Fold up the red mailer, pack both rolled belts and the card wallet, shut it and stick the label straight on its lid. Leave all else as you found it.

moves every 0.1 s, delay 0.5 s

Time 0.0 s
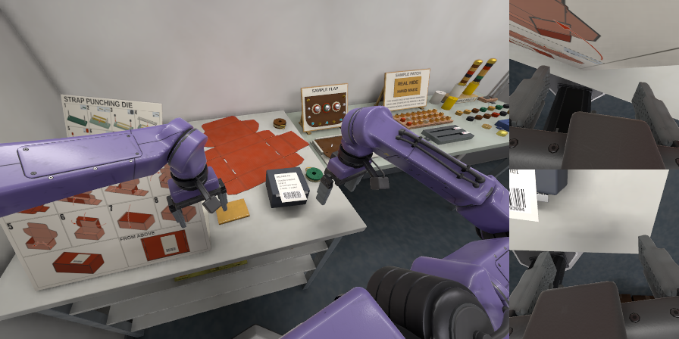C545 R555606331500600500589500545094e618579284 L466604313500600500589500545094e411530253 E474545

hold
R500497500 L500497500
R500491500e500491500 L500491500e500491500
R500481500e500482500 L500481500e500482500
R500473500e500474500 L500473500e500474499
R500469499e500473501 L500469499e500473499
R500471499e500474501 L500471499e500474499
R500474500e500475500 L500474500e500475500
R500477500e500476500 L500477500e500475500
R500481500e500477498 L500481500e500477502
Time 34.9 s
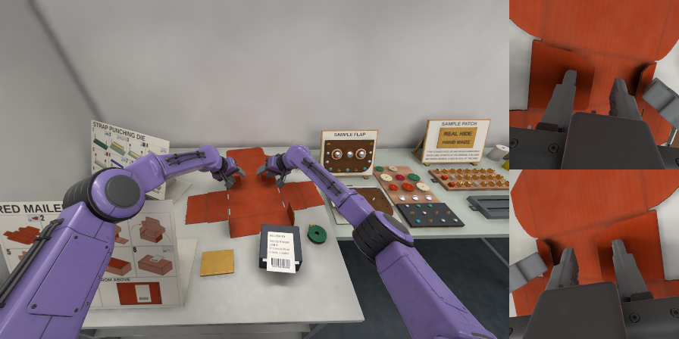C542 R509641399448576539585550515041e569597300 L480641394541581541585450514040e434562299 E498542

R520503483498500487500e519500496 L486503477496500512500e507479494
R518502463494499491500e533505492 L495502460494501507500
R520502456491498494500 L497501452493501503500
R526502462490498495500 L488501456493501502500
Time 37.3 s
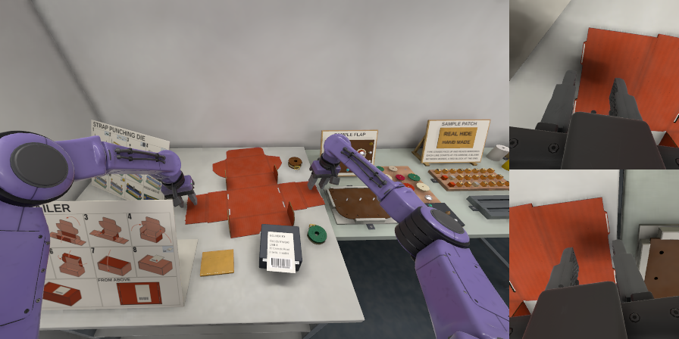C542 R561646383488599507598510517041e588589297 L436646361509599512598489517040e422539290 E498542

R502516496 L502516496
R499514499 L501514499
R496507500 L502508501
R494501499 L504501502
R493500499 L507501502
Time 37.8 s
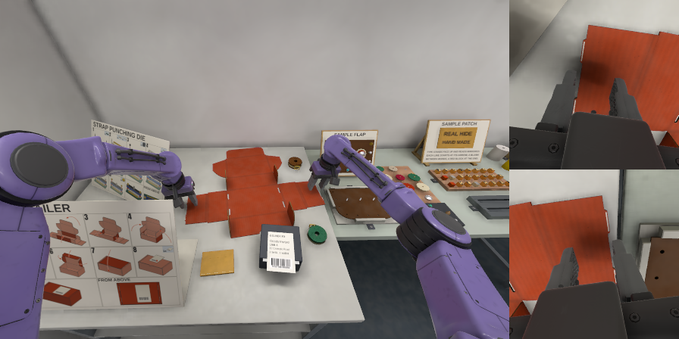C542 R561648381488599508598510517041e590590296 L437648359509599512598489517040e423539290 E498542

R495500500 L507501502
R497499500 L506500502
R497497500 L505498501
R497495500 L504496501
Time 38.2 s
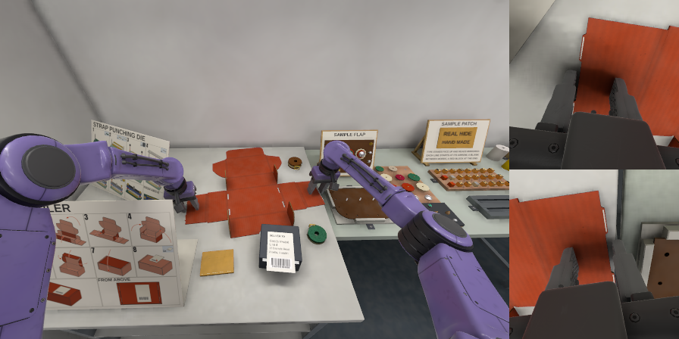C542 R561651381488599508598510517041e590591296 L437651359508599511598490517040e424541291 E498542

R496493500 L504493501
R495490500 L504490501
R494487499500500504500e502498500 L505486501501500496500
R493484499499500507500e502499499 L507483501502500493500
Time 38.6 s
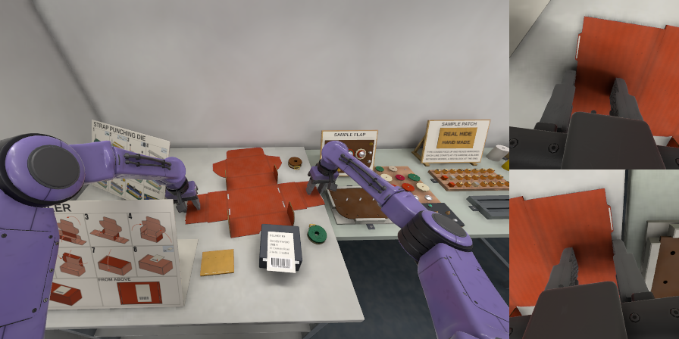C542 R560651380489599508598510517042e590591296 L438651359508599511598491517041e425541291 E498542

R490481498498500510500e502499499 L509481502502500490500
R488479498498500512500 L511479502502500488500
R484480498498500515500 L515481503502500486500
R481484498497500517500 L518483503503500484500
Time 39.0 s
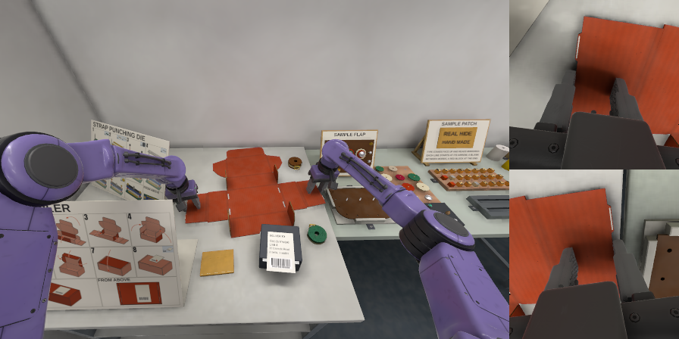C542 R560648380489599508598510517042e590590296 L438648359508599511598490516041e424539290 E498542

R477488497497500517500 L523486504503499483500
R473492496497500517500 L527490505503499483500
R468497496497499517500 L532495506502500483500
R466503495496499516500e495513499 L535501506502500483500
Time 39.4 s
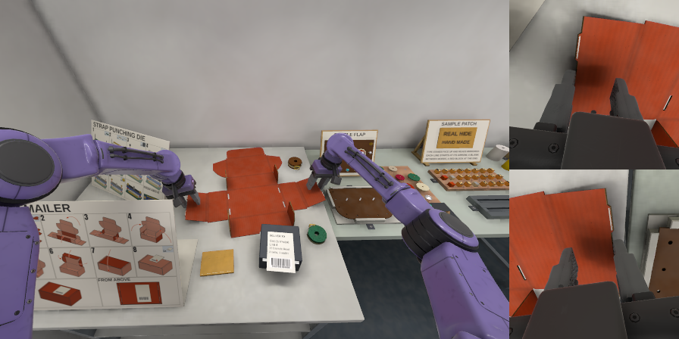C542 R558641380477597506596522516042e591589296 L441641360520597513596478516041e417537287 E498542

R463511495496500514500 L539508507501500485500
R463519495496500512500 L540517507501500488500
R465527495 L539526507500500492500
R473532497 L533533506
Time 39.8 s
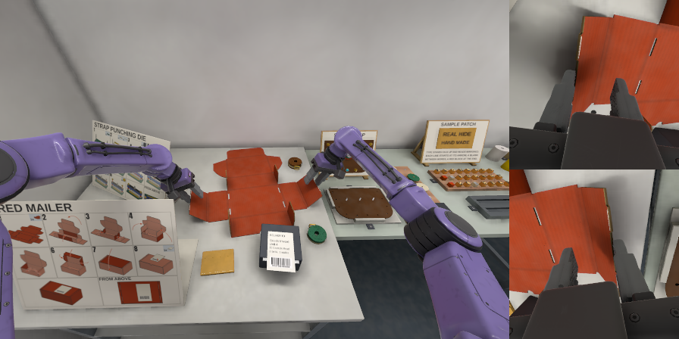C542 R551634380460592504591539516041e592588297 L447634362536592517591461515041e410538286 E498542

R485529499 L520531504
R491507502 L508512504500500500500
R509493500501500494500 L488494498499500506500
R524487502503500487500e504489500 L474488493498500512500
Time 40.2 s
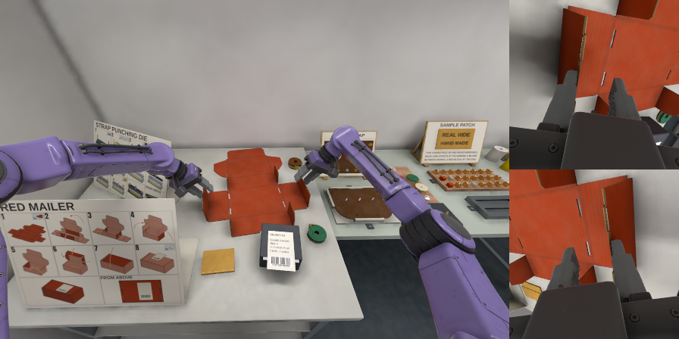C542 R539632379447585502584552516038e590592298 L458632365548585520585449514036e409542289 E498542

R536494506503500484500e504488501 L464494493498500516500
R540505507503500486500e506494499 L462505493498500515500
R535516501e511502495 L468516490499500508500
R525520494500500499500 L479520486499500501500
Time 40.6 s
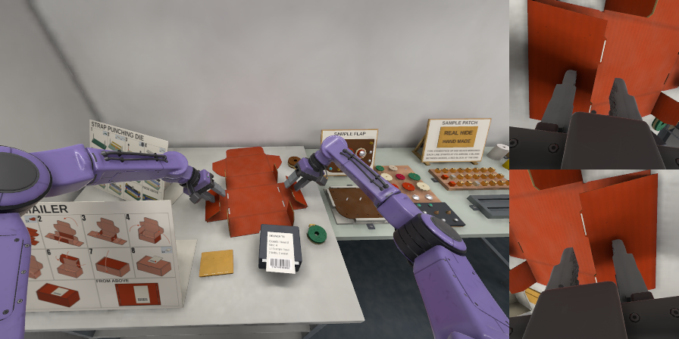C542 R534640375447585500584552514041e589593295 L465640363549585519584448515039e412544288 E498542

R513516492 L489516487500500498500
R506507495
hold
hold
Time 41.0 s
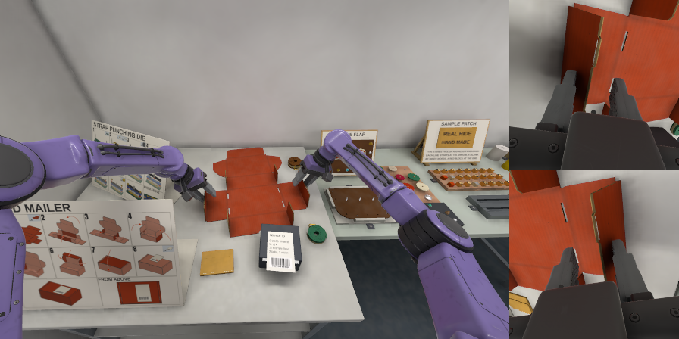C542 R546639378462593503592537516041e591591295 L452639362534593517592463516040e414538287 E498542

hold
R499500499500501500460 L500500501500501500460
L499500503
hold
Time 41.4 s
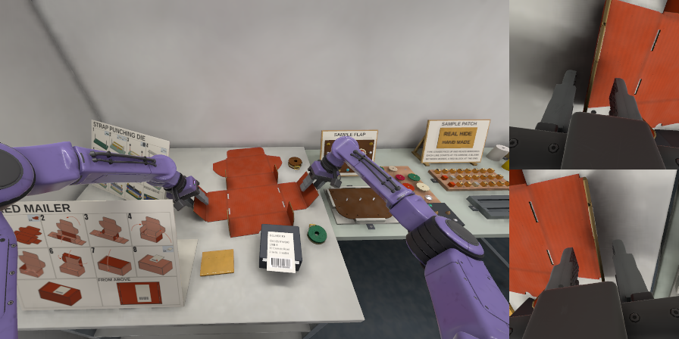C542 R551643376462592503591537516041e594593293 L449643358535592517591462516040e411540287 E498542

hold
R500500500 L501499500
R500498500501500498500 L501497500500500502500
R497491499501500493500 L504490501499500507500
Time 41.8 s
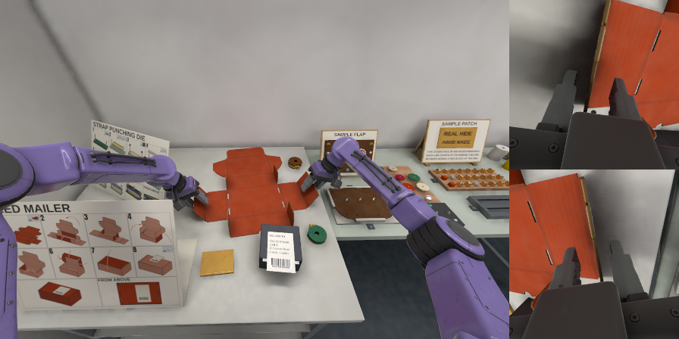C542 R551643376462592503591537515008e594593293 L448643358535592516592463515010e411540287 E498542

R495483499502500488500 L506484501498500512500
R492480499502499487500 L508481501498500514500
R491481498502499488500 L510482501498500513500
R489483498502499488500 L510483501498500512500
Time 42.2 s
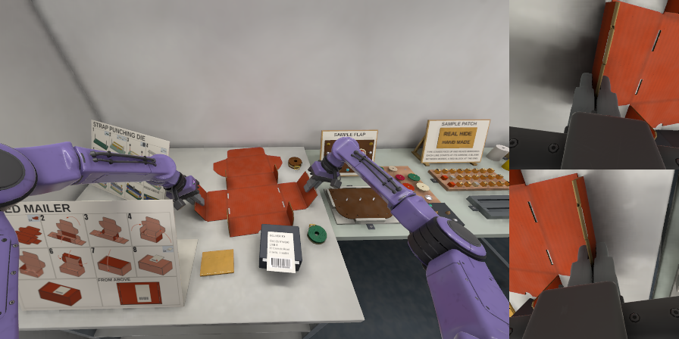C542 R551643376462592503592537515007e594593293 L448643359535592516592463515007e411540287 E498542

R488484498502499489500e492490506 L511484502498500511500
R487485498502499489500e490492506 L512485502498500511500
R485486497502499489500e488492507 L514486502498500511500
R485486497502499489500e487492507 L516486502498500511500
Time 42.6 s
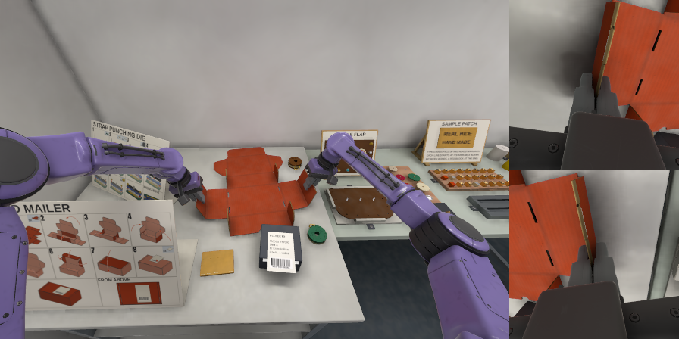C542 R549637375477597506596522515007e593588295 L450637359519597514596479515007e423533287 E498542

R484486497502499489500 L516486502498500511500
R480485497502499487500 L519486503498500513500
R477485496503499485500 L522486504497500515500
R482489497502499489500 L518490503498500511500
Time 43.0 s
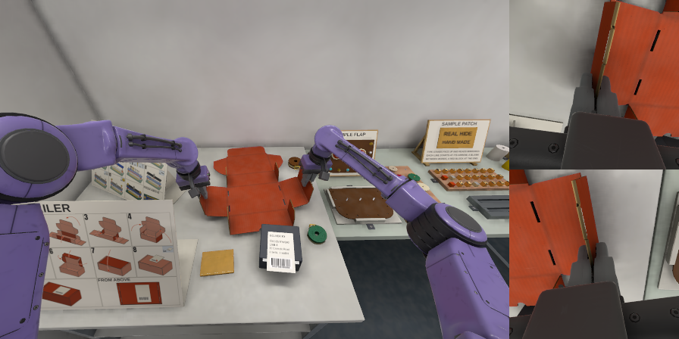C542 R545632375493599508599506515007e590584297 L454632360504599511599494516007e436530286 E498542

R490495498
hold
R498500500500499500500
hold
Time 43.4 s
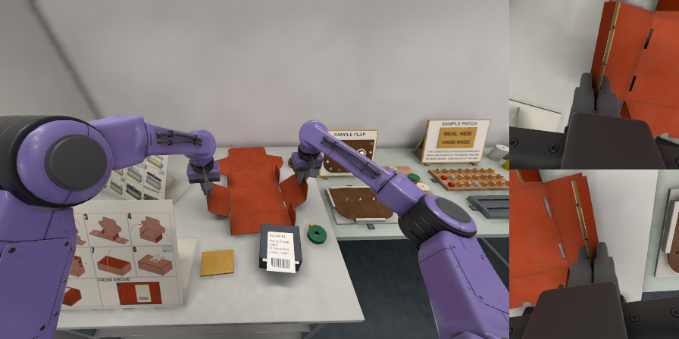C542 R540628374507599510598491515007e583580300 L459628361490599509598509516007e448531285 E498542

R499500500
R499500500500499501540 L501500500500499500540
R499500500500499501540 L501500500500499500540
R500500500500499501539 L500500500500500500526
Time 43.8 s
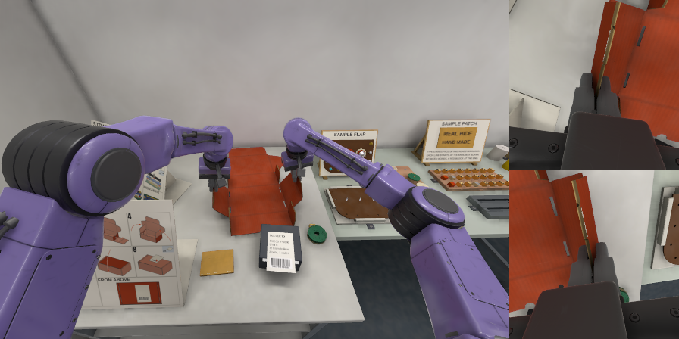C542 R537626373515598512597484515007e581578301 L462626361482598508598516515007e452532285 E498542

R500500499500500500500
hold
hold
R502500500500500501500 L498501499500500499500
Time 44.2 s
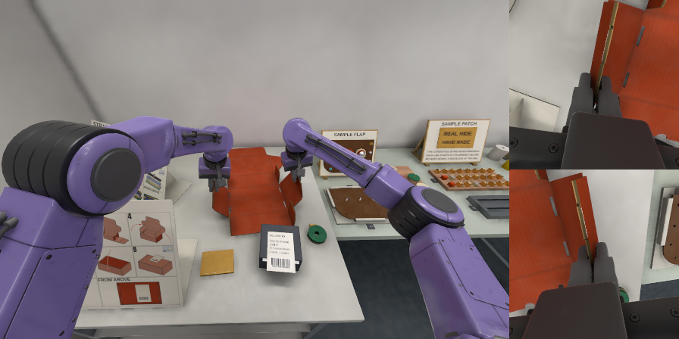C542 R537626373515598512597484516027e581578301 L462626361482598508597516516039e452533285 E498542

R511504502499500507500 L489505498501500493500
R520506504499500513500 L480506497503500488500
R521497507504499513500e529511487 L478495501508500489500
R512485510511499509500 L486481507512500494500e480479486
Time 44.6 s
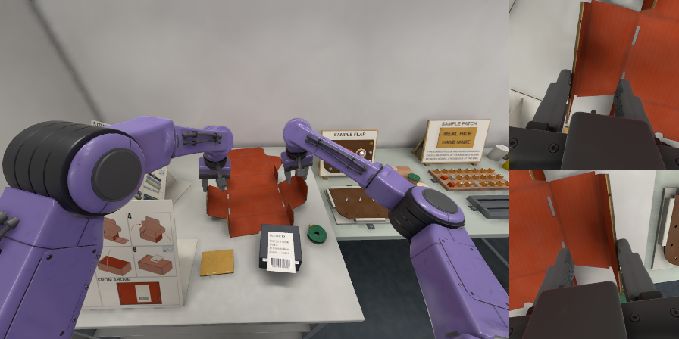C542 R537626373515598512597484516051e581578301 L462626361483598508597516515050e452533285 E498542

R497480514515499506500 L502479518514500499500
R483484518515500504500 L518487527512500500500
R466494525514500504500 L529498540512500501500
R456502533514500504500 L533505549512500500500
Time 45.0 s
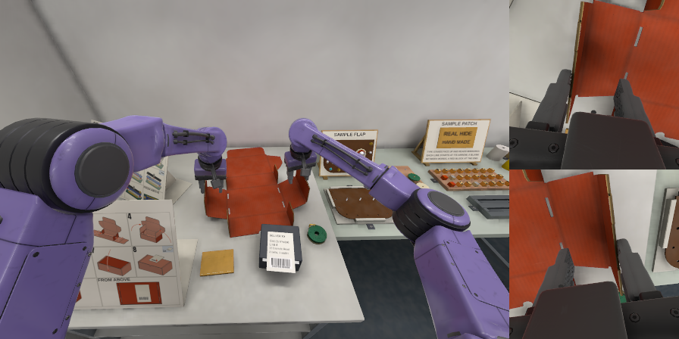C542 R542627374503599512599495516050e587580299 L457627361493599511599505516050e444529284 E498542

R456510541513500503500e462508512 L527510550512501501500
R464515546512500503500 L519515545511501500500
R474521546510500502500 L509526532508500500500
R482525542509500502500 L503534519
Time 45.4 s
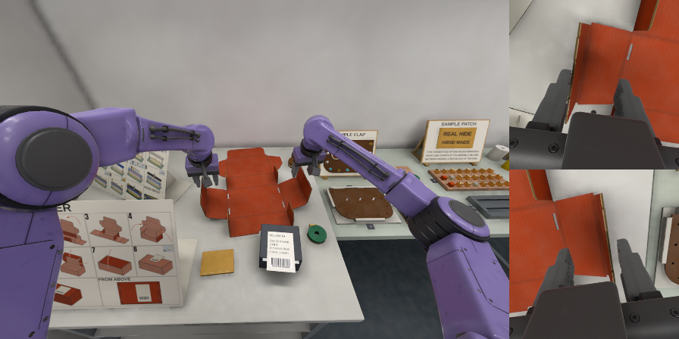C542 R537621381497595530599498516050e588581299 L461621370494596527599502516050e446529284 E498542

R489533530 L501529508
R494537517
R498528506
hold
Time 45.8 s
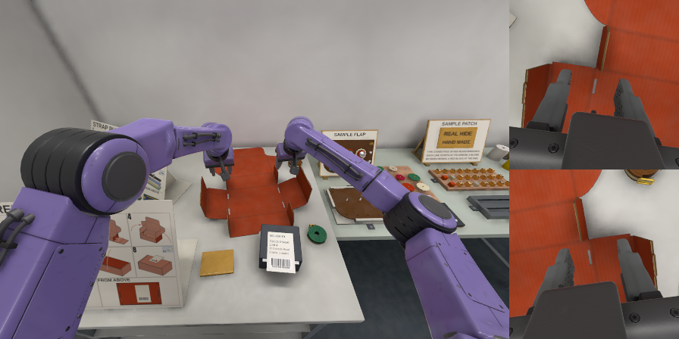C542 R525625394494591541599500516050e574583303 L468625384494592538599500516050e452541290 E498542

hold
L500500500
hold
R500500500500500500460
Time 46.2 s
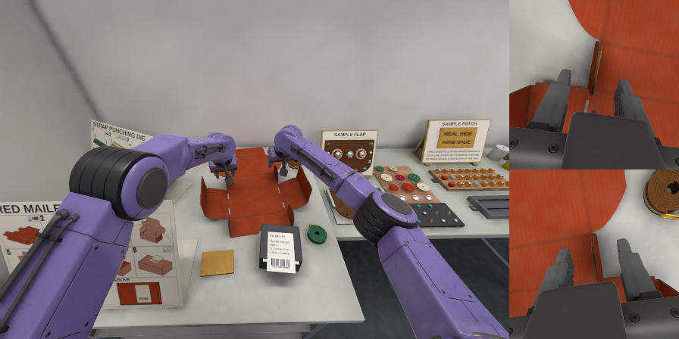C542 R521636404492588547599500516050e563586303 L469634387494591540599500516050e454546292 E498542

R501500499500500500460
R501500499500500500460
R501500499500500500479
hold
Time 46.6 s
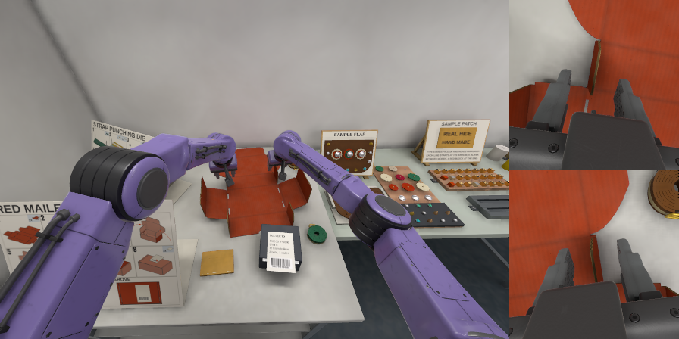C542 R521638404492588547599500516050e563586303 L469634388494591540599500516050e453546293 E498542

hold
R500499499501500500500e503504499
R498497498507499499500e516508497 L498500499499499500500
R496494495514498498500 L497500499498498500500
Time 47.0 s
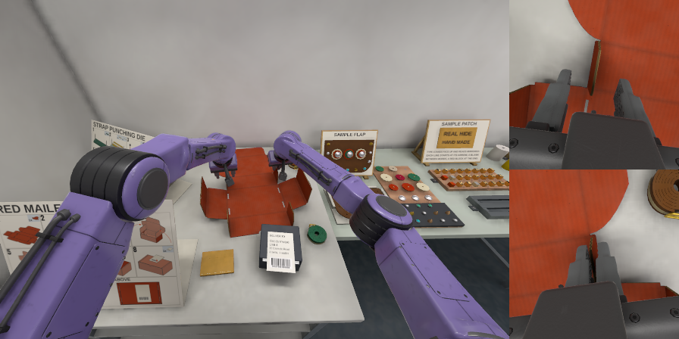C542 R521638404492588547599500516002e564586303 L469634388494591540599500516050e453546293 E498542

R494494493519498497500 L496501498497497500500
R493494491520497497500 L496500498496497499500
R493495491519497498500 L496501499495497499500
R493495491519497498500 L496501500495497499500
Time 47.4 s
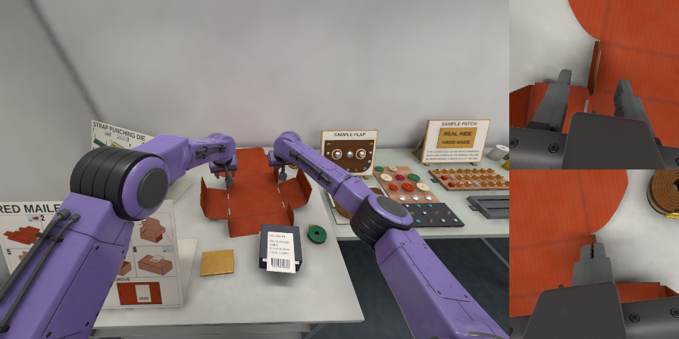C542 R521638404493587549599499516002e565588303 L469634387494592540599500516050e453546293 E498542

R494496491520498499500e520513491 L496501500495497499500
R495497491520498499500 L496501499496496499500
R496497491520498501500 L496500498497496499500
R497498492518497503500 L496501498497497499500
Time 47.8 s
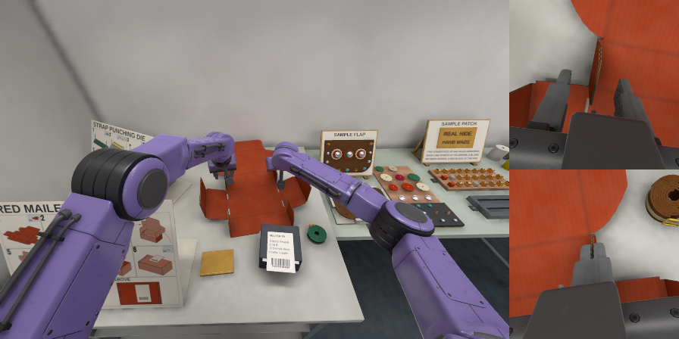C542 R519635401494571570598491517002e577590301 L467634387493594534598500520050e452548294 E498542

R498498494513498503500 L497500499498498500500
hold
L500500500
hold
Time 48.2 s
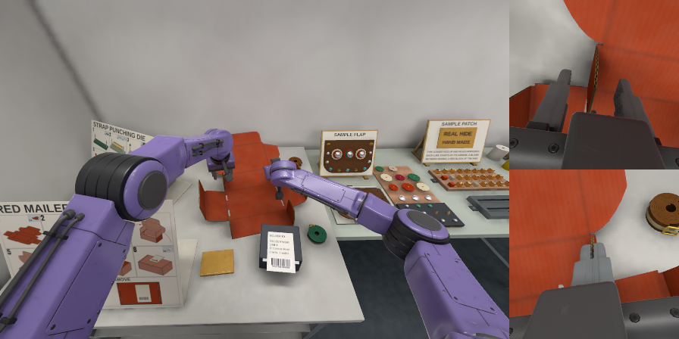C542 R517634397493553585598487517002e584594298 L466634387493595529597500525050e451550295 E498542

hold
R501500501501500500500 L500500501499500499460
L499500503498500499460
L499500503498500499460
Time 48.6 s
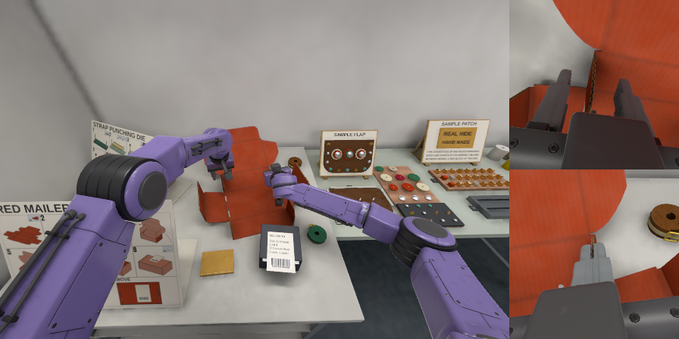C542 R516633396490546588598487517002e587596296 L465635386492596528597500526050e451551295 E498542

L499500502499500500500
L500500500
R500500500
L500500500500500500470
hold
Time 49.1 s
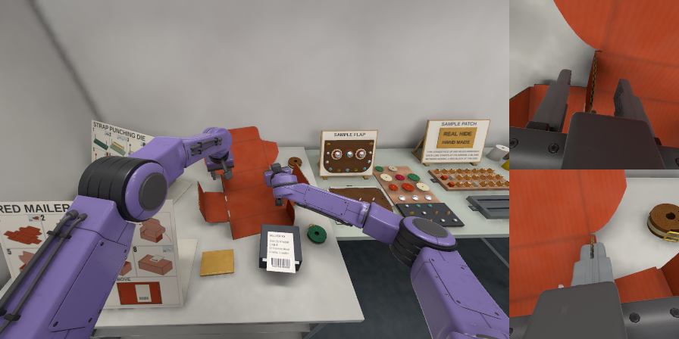C542 R517634396490546588598487517002e587596296 L465635387493596526597500526050e450553296 E498542

hold
hold
hold
R500500500501499500534
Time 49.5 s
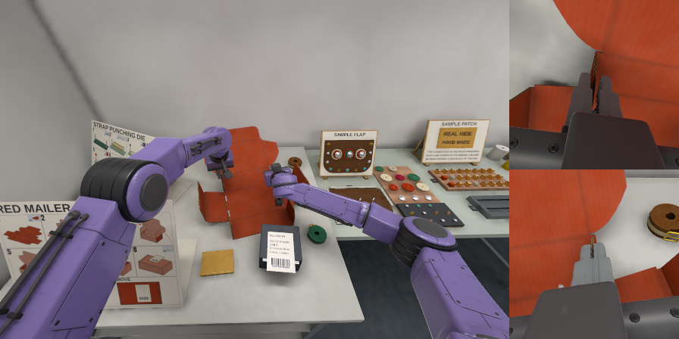C542 R517634396491546588598487517002e586596296 L465635387493596526597500526002e450553296 E498542

hold
hold
hold
hold
hold
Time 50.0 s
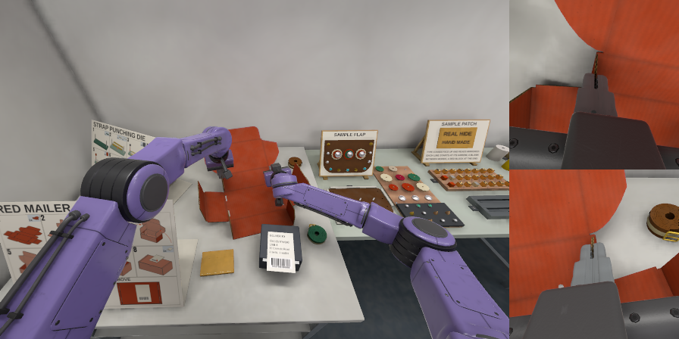C542 R516634396491546588598487517019e586596296 L465634387493596526597500526002e450553296 E498542

R501495496496500499500
R504488487488500497500
R507483475482500496500
R510486464479499496500
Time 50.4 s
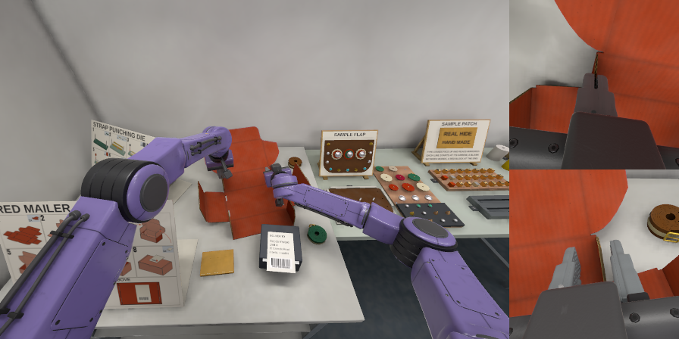C542 R517634396490545589598487517036e587597296 L465635387493596526597500526002e450554296 E498542

R514494453479499498500e523487492
R518502444479499500500e529492486
R521507437478499501500e533494481
R522510433478499502500e533492479
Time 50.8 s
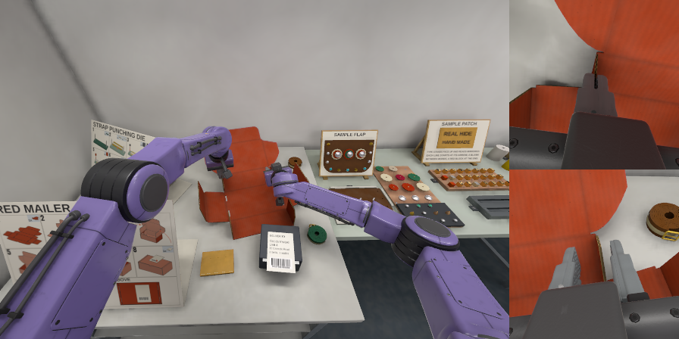C542 R518630392492555583597486519036e589592296 L465635387493596525597500526002e450554296 E498542

R521510434478499502500e531492478
R520512437479499501500e527493479
R517519448483499501500e523497480
R512531461489499500500e517505483
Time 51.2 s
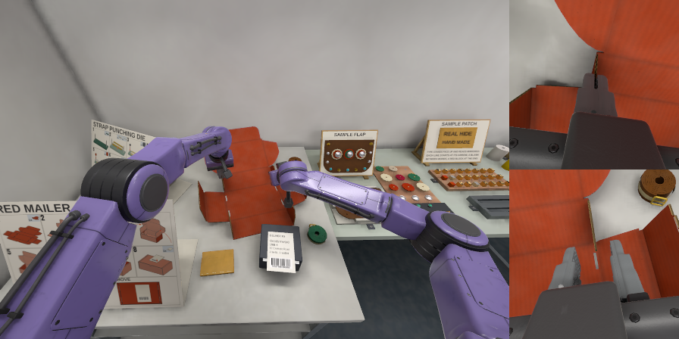C542 R523629377492572569597490523036e599588291 L465634387493596525597500526002e450553296 E498542

R507533475e510509488
R503521488
R501508496
hold
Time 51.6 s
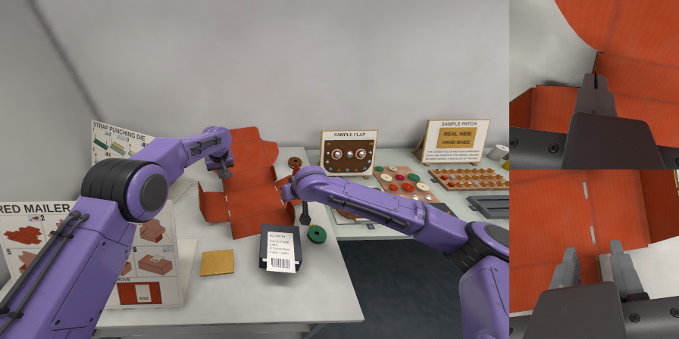C542 R530633354489587549597498526036e609586284 L465635387493596526597500526002e450554296 E498542

hold
hold
hold
hold
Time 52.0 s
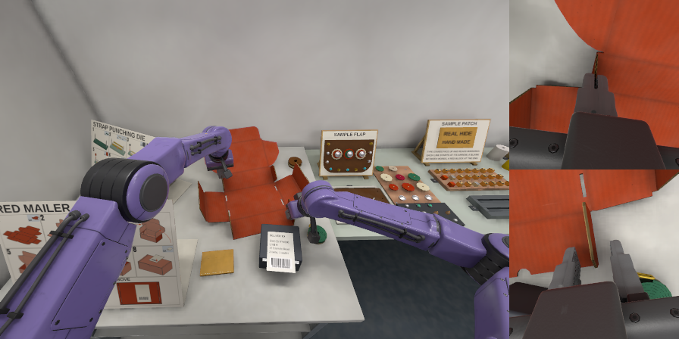C542 R533642346489590543596500526036e612588280 L465634387493596525597500526002e450553296 E498542

R501500500
hold
hold
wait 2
Le493499501
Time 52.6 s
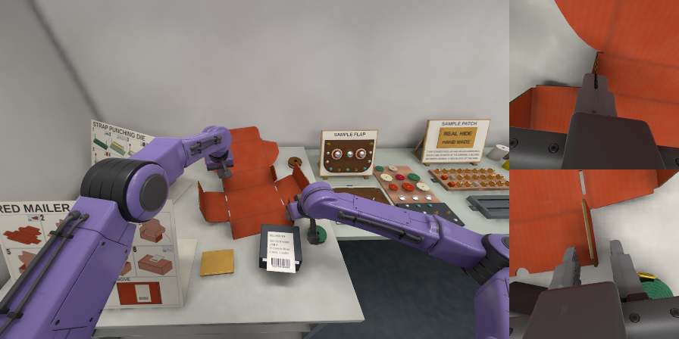C542 R533642346489590543596500526036e612588281 L465634387493596525597500526002e450553296 E498542

Le485501503
Le479503504
L500501500e478505504
Le478506503
Le480508504
Le480511504
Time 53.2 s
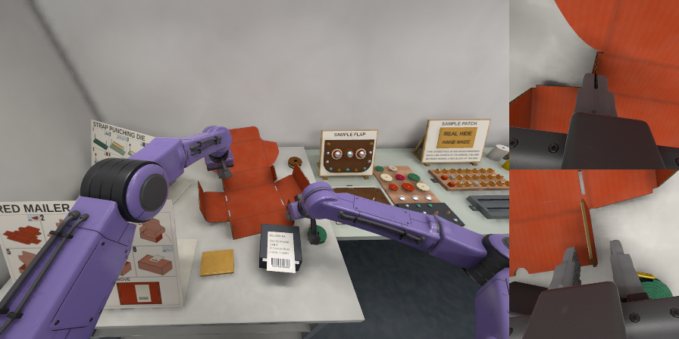C542 R533642346489590543596500526036e612588281 L465634387493596526597500526002e448554297 E498542

Le480513503
Le482514503
L500500501
R500499500
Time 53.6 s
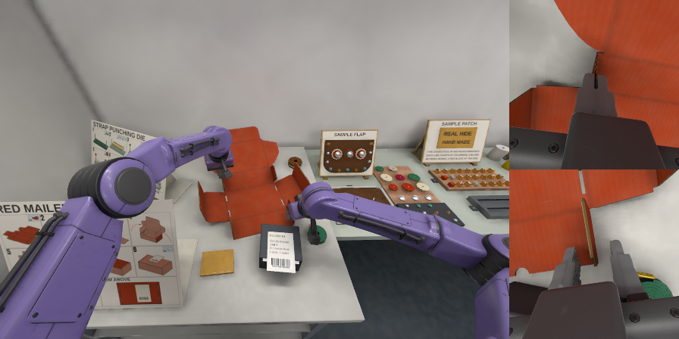C542 R533642346489590543596500526036e612588280 L465634387493596526597500526002e440556298 E498542

hold
hold
hold
R501500499499500500464
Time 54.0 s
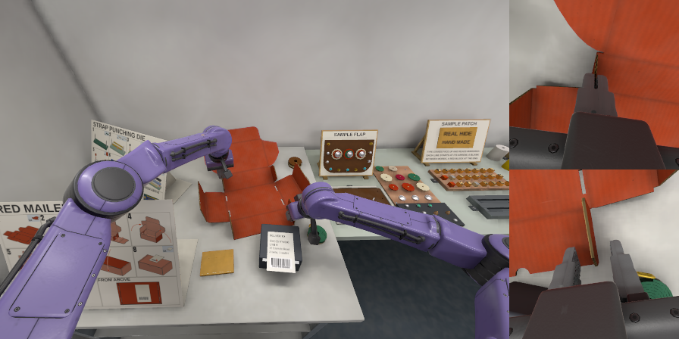C542 R533642346489590543596500526036e612588280 L465634387493596525597500526002e434561299 E498542

R501500498
hold
R501500499
hold
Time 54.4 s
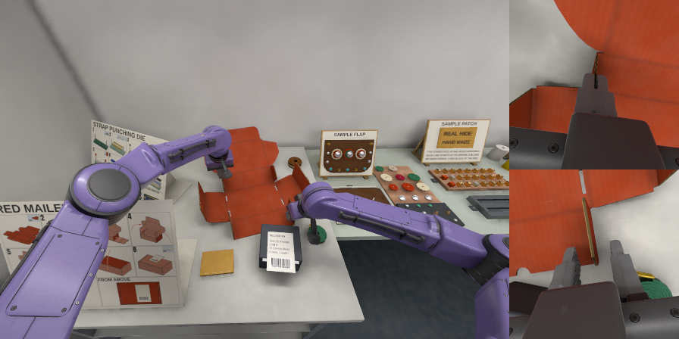C542 R533642346489590543596500526034e612588281 L465634387493596525597500526002e434561299 E498542

R501499500498500499500
R500496503492500498500
R499492506484500495500
R498490509479500494500 L500500501503500501500
R497489509477501494500e469491528 L499499500504500501500
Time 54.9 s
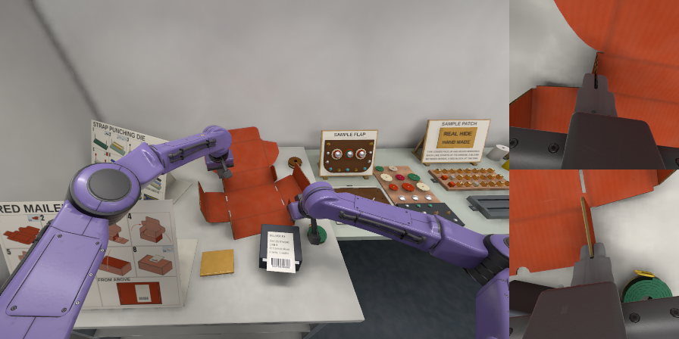C542 R533642345488590542597500526002e612588280 L465634387493597525597500526002e434561299 E498542

R497490510477501494500 L499499499505500501500
R497491511477500494500 L499499498505500501500
R497492511477500493500 L500499498505500501500
R497493510478500494500 L501499498505500501500e494492498
